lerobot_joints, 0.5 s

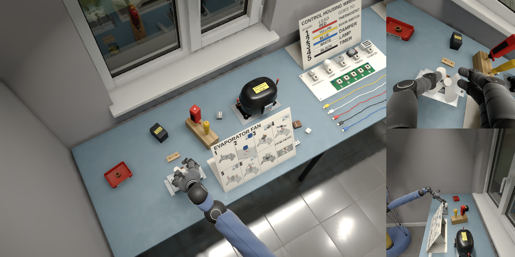R joints -16 8 48 116 1 -67 88, 405 -845 162, 32 -64 -70, -68 -67 31, 35, tips 0 -31 177, 15 26 178, -15 27 178. Torso joints 940. Base. Camera 272 -321 1642, 6 -44 -89, -100 -4 -4
{"j1.pos": -16.0, "j2.pos": 8.4, "j3.pos": 47.7, "j4.pos": 115.5, "j5.pos": 1.0, "j6.pos": -67.4, "j7.pos": 88.2, "grip.pos": 23, "thumb_x.pos": 0.0, "thumb_y.pos": -30.7, "thumb_z.pos": 177.2, "index_x.pos": 15.2, "index_y.pos": 26.1, "index_z.pos": 178.0, "middle_x.pos": -15.2, "middle_y.pos": 26.6, "middle_z.pos": 177.9, "t1.pos": 939.6, "forward.pos": 0.0, "left.pos": 0.0, "turn_left.pos": 0.0}

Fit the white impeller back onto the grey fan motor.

{"j1.pos": -17.8, "j2.pos": 10.2, "j3.pos": 46.5, "j4.pos": 115.4, "j5.pos": -0.4, "j6.pos": -67.3, "j7.pos": 92.4, "grip.pos": 21, "thumb_x.pos": 0.0, "thumb_y.pos": -28.0, "thumb_z.pos": 176.4, "index_x.pos": 15.2, "index_y.pos": 26.5, "index_z.pos": 178.1, "middle_x.pos": -15.2, "middle_y.pos": 26.5, "middle_z.pos": 177.9, "t1.pos": 940.3, "forward.pos": 0.0, "left.pos": 0.0, "turn_left.pos": 0.0}
